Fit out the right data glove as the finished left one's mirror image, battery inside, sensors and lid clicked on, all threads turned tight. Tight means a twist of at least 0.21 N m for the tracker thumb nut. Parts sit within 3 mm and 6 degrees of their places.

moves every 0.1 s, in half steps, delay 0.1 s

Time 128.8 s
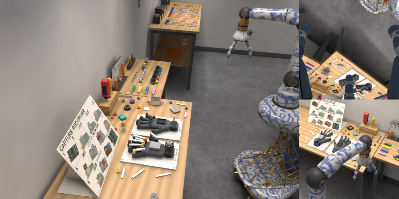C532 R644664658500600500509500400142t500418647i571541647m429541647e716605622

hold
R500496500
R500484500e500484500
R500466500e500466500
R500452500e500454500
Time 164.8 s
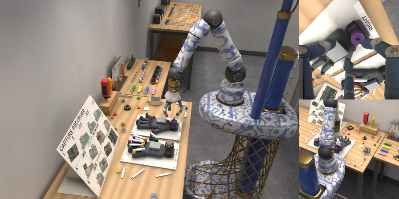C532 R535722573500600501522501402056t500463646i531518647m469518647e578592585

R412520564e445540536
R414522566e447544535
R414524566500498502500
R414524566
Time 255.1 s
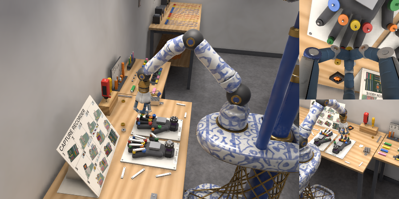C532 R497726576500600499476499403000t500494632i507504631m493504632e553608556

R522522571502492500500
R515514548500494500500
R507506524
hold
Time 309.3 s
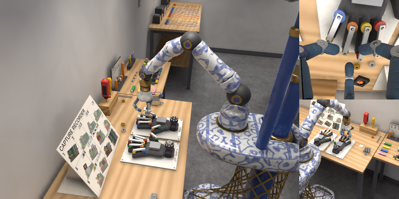C532 R496729580500600498445498417038t500473633i523514633m477514633e551610556

R412516442502504500500
R414528442
R423544450502502500500e449566465
R433552458
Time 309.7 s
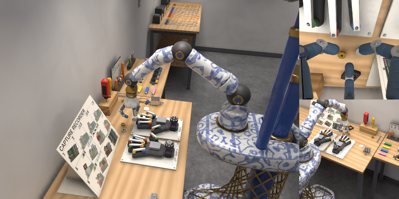C532 R478733568501600499443500418039t500472633i523514633m477514633e541620549

R451548467
R467536481
R486520492
R494508498
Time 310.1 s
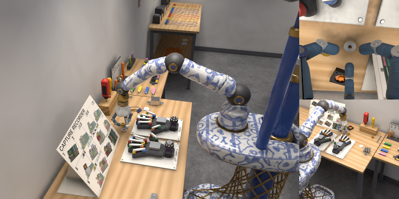C532 R469742562501600500442500418039t500472633i523514633m477514633e533633545

hold
hold
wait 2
R502512500
R504528498t500504500i497498499m503498499
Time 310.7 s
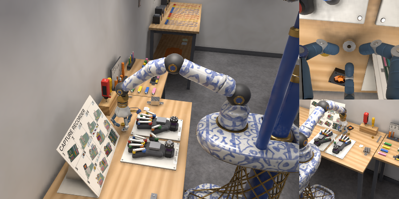C532 R468742562500600500442500418039t500472633i524514633m477514633e533634545

R502536498t500506500i495497499m505497499
R500534500i495497500
R500524500t500504500i496497500m504497500
R500514500i496498500m504497500
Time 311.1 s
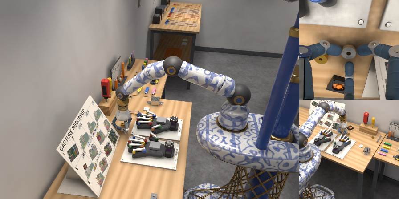C532 R468749561500600500442500418029t500478633i520511632m481512632e531638545

Rt500503500i496497500
R500502500t500498500i496498500m502499500
Rt500504497i494496496m506496496
Rt500509494i487493490m513492491
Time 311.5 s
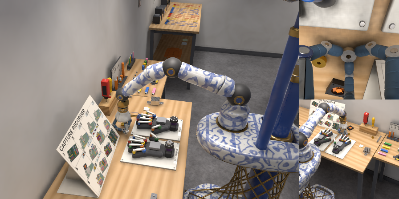C532 R468751561500600500442500418024t500479633i517509633m483510633e531639545

Rt500514491i483490486m518490486
hold
R500496500
R502478500
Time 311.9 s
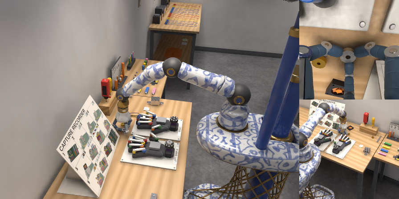C532 R468751561500600500442500418021t500480631i515509632m484509632e531639545

R504456500
R516436502
R526424503
R540432503500492498500
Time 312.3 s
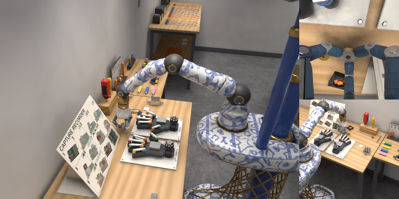C532 R470743561500600500442500418021t500480631i515509632m484509632e533632545

R550446503500484498500
R566460504500474498500
R580466508500468500500
R596470509500464500500
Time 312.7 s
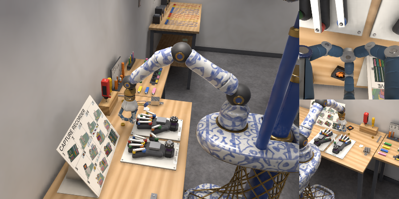C532 R480731562500600500451500413021t500480631i515509632m484509632e541618545

R604470509498464498500
R606470509498464498500t500513493m517489487
R604472509500464498500e564444504
R596478507500464498500
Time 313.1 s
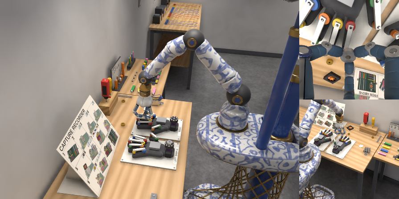C532 R501725564499600500475499403021t500480632i515509632m484509632e555603549

R588484508500466498500
R586492508500468498500
R590500508500472498500
R594508507500474498500
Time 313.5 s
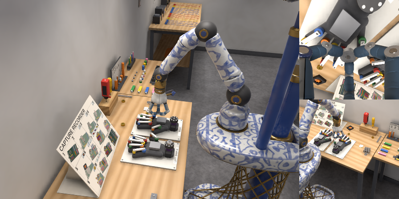C532 R520722566499600500500500400021t500480632i515509632m484509632e567595550

R592514507500476498500
R574514506500480498500
R552512505500484498500
R526508503i484489487m517488486
